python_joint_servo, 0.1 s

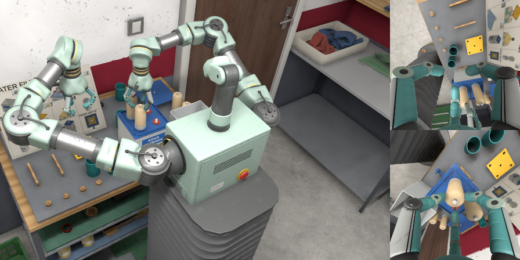R joints 115 8 -103 97 -95 95 -139, 437 36 1098, 0 0 -100, 97 24 0, 43, tips 0 -29 146, 26 15 146, -25 15 146. L joints 108 52 -83 105 -124 135 21, 451 283 1158, 0 0 -100, 97 26 0, 43, tips 0 30 132, 26 -15 132, -26 -15 132. Torso joints 406. Base. Camera -574 601 2065, 56 -47 -68, -56 -82 11
right.servo_j([2.003, 0.133, -1.792, 1.686, -1.656, 1.651, -2.418])
right.gripper.move(0.043)
right.move_thumb(0.000, -0.029, 0.146)
right.move_index(0.026, 0.015, 0.146)
right.move_middle(-0.025, 0.015, 0.146)
left.servo_j([1.880, 0.907, -1.456, 1.841, -2.164, 2.359, 0.371])
left.gripper.move(0.043)
left.move_thumb(0.000, 0.030, 0.132)
left.move_index(0.026, -0.015, 0.132)
left.move_middle(-0.026, -0.015, 0.132)
torso.move(0.406)
base.move(0.000, 0.000, 0.000)

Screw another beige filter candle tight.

right.servo_j([2.008, 0.137, -1.800, 1.687, -1.641, 1.636, -2.864])
right.gripper.move(0.032)
right.move_thumb(0.000, -0.023, 0.144)
right.move_index(0.018, 0.011, 0.143)
right.move_middle(-0.017, 0.010, 0.143)
left.move_index(0.025, -0.015, 0.132)
